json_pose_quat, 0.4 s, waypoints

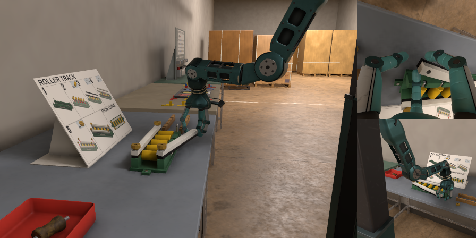R 435 -191 37, 9 22 -97, 31 92 24, 37, tips 0 -27 153, 23 13 153, -23 14 152. Base. Camera 442 895 349, 5 -97 -23, -100 -5 0
{"arm": {"position": [0.435, -0.191, 0.037], "rotation": [0.027, 0.161, 0.980, 0.116], "gripper": 0.037, "thumb": [0.000, -0.027, 0.153], "index": [0.023, 0.013, 0.153], "middle": [-0.023, 0.014, 0.152]}, "base": [0.000, 0.000, 0.000]}

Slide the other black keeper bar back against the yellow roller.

{"arm": {"gripper": 0.014, "thumb": [0.000, -0.013, 0.153], "index": [0.018, 0.011, 0.152], "middle": [-0.013, 0.008, 0.153]}}
